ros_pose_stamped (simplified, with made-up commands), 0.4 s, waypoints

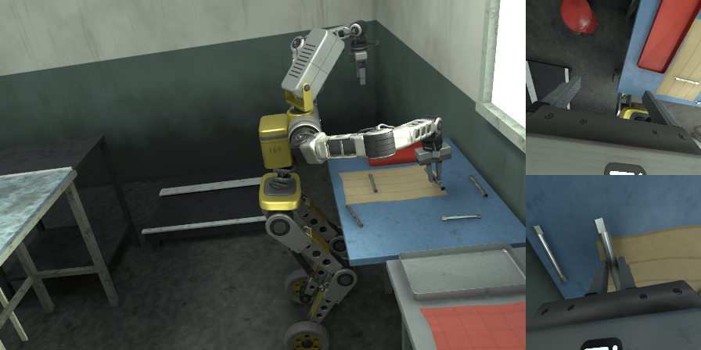R 495 -202 59, 10 1 -100, -99 -10 -10, 19. L 312 295 309, 0 0 -100, 0 -100 0, 110. Base. Camera 77 -1657 897, -12 88 -46, 99 5 -15
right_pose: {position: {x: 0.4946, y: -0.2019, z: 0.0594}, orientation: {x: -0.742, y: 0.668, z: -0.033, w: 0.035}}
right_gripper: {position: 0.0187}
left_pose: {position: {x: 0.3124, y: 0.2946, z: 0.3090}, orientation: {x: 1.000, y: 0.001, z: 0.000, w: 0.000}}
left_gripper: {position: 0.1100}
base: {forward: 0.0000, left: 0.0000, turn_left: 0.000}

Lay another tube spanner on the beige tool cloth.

right_pose: {position: {x: 0.3770, y: -0.1234, z: 0.0588}, orientation: {x: -0.710, y: 0.704, z: -0.003, w: 0.002}}
right_gripper: {position: 0.0004}
left_pose: {position: {x: 0.3123, y: 0.2945, z: 0.3091}, orientation: {x: 1.000, y: 0.001, z: 0.001, w: 0.000}}
base: {forward: 0.0000, left: -0.0001, turn_left: 0.000}
